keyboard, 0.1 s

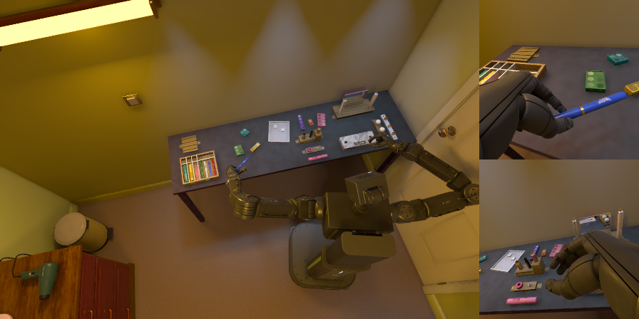R 582 1320 742, -81 58 6, 8 0 100, 14, tips 13 26 104, 20 52 105, 5 52 106, -9 33 56, -18 33 50. L -144 1500 706, 36 84 40, 74 0 -67, 2, tips 14 -28 105, 13 -48 106, 5 -37 53, -8 -36 47, -18 -35 43. Base. Camera 1586, -8 89 45, 100 8 0

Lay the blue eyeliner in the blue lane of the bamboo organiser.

L> a16 q6 x2 thumb 0 2 1 index -1 -3 1
